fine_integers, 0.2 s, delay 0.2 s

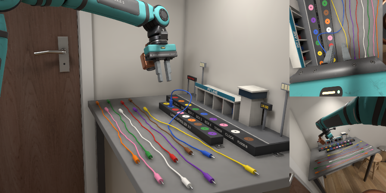R 684 182 148, 4 -38 -92, -100 -10 -1, 23. Camera 292 -757 342, 31 92 -25, 95 -32 1
68403,18226,14798,21133,-19181,4264,2342

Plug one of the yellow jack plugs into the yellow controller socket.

69360,8998,13625,13947,-26707,1160,2342
